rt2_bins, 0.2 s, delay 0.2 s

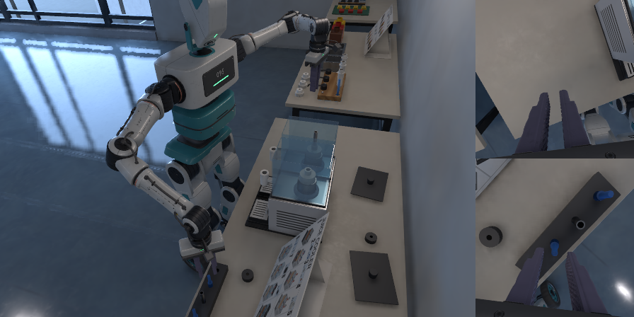R 445 -541 836, 0 0 -100, -66 -75 0, 34. L 420 300 1100, 0 0 -100, 0 -100 0, 16. Base. Camera 922 -961 1809, -47 62 -63, 83 56 -6

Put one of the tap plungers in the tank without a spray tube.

0 128 128 119 128 128 128 188 128 128 128 128 128 128 224 128 128 128
